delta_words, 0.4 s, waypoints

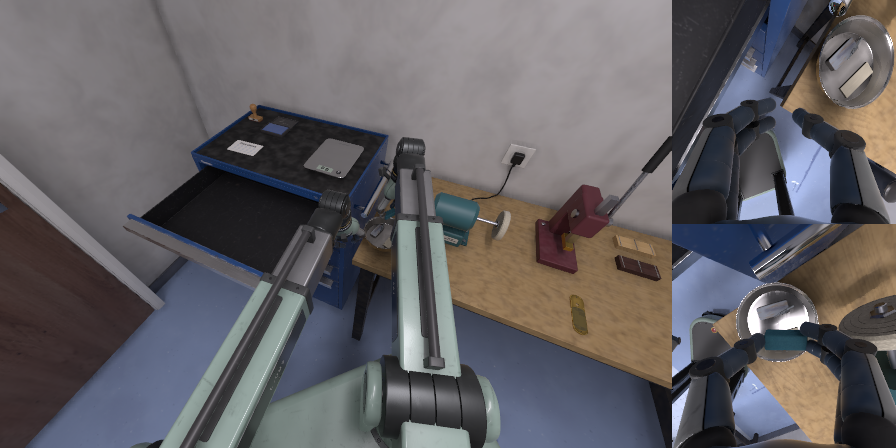R 175 633 611, -6 99 9, 79 -1 61, 40, tips 0 -29 145, 12 25 146, -12 31 147. L 36 661 509, 16 94 30, 98 -19 6, 18, tips 0 18 146, 12 -17 147, -12 -17 147. Camera 1583, 0 75 66, 100 0 0

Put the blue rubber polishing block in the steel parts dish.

R right 2 down 36 near 4 ccw 6 close 14t500509498i500498499m500489498 L right 0 open 1t500500500i500500501m500500501
